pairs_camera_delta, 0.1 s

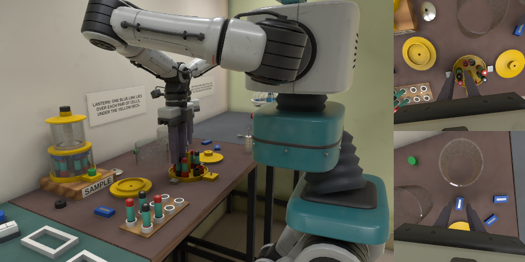R -50 43 1138, 2 97 25, 81 -17 56, 42. L -57 84 891, 2 97 25, 49 -23 84, 29. Base. Camera 367, -2 -97 -25

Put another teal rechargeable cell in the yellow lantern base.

R: position x=+0 y=+0 z=+0 | L: position x=-2 y=-28 z=-12 rotation rx=+0.0 ry=-1.5 rz=-0.4 | base forward=+0 left=+0 turn_left=+0.0
